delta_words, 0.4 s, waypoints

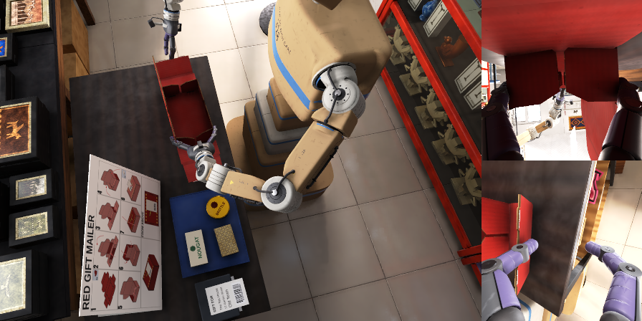R -243 1153 945, -15 84 -52, -34 45 83, 65, tips 0 -41 142, 0 41 142. L -122 1143 593, -29 47 84, -95 -4 -30, 126, tips 0 81 142, 0 -77 144. Base. Camera 1191, 4 92 39, 100 -4 0

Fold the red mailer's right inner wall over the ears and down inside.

R right 7 up 13 near 30 tipnear 16 ccw 2 tipright 3 open 1t500500500i500500500 L down 3 near 1 tipaway 0t500484506i500531508 B500499500
